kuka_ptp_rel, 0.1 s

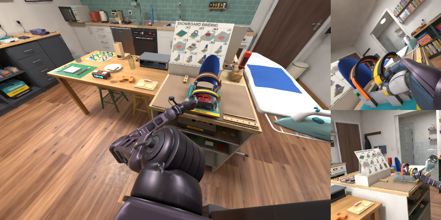R joints 45 10 114 111 74 5 -36, 14 -624 92, -11 -99 -6, -99 10 13, 0, tips 14 34 104, 21 45 105, 6 44 105, -9 36 47, -18 35 43. Torso joints 650. Base. Head -78 46. Camera 67 -81 512, 14 -68 -72, -98 -20 0

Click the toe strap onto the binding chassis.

PTP_REL {A1 -1.31, A2 -0.29, A3 -0.55, A4 -0.74, A5 -0.15, A6 1.25, A7 1.14}
